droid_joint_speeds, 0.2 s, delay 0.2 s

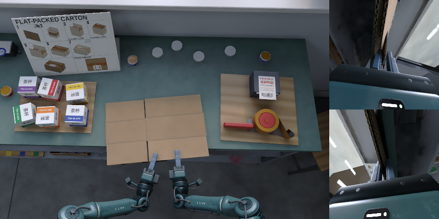R joints 51 25 -116 82 -39 -76 38, 523 -127 19, 99 1 -16, -16 -2 -99, 12. L joints 51 12 -116 74 -46 -64 40, 515 -28 27, 93 -34 -14, 15 -1 99, 14. Torso joints 491. Base. Camera 340 -59 1265, 30 -2 -95, -7 -100 0

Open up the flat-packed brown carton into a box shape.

[0.00, 0.00, 0.00, 0.00, 0.01, -0.01, -0.01, 0.93, 0.00, 0.00, 0.00, 0.00, 0.00, 0.00, 0.00, 0.87, 0.000, 0.000, 0.000, 0.00]
